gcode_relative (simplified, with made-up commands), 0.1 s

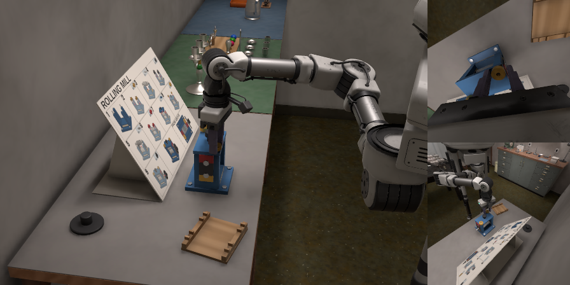R 685 -120 147, 0 0 -100, -8 100 0, 36. Base. Camera 227 910 788, 36 -79 -49, -91 -42 1

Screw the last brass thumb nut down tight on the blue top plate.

G91 G1 X0.1 Y-0.8 Z-0.3 A0.4 B-0.3 C6.0 S0.0
